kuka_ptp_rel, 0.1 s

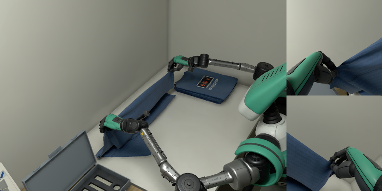R joints 112 58 -84 87 50 -42 46, 765 -311 197, 53 0 -85, 85 -1 53, 0, tips 19 51 120, 30 58 126, 4 53 124, -12 50 122, -28 52 109. L joints 99 56 -64 86 47 -47 38, 766 309 203, 53 -1 -85, -85 0 -53, 0, tips 16 -46 121, 16 -62 126, 4 -59 125, -12 -53 122, -28 -55 109. Torso joints 114. Base. Camera -79 1255 1255, 46 -68 -57, -84 -54 -4

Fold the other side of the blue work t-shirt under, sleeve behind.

R: PTP_REL {A1 -0.20, A2 1.43, A3 -1.40, A4 2.22, A5 -1.58, A6 0.51, A7 2.29}
L: PTP_REL {A1 -1.43, A2 1.48, A3 -0.12, A4 2.13, A5 -1.08, A6 0.49, A7 1.65}
SET_torso({t1 1.8})
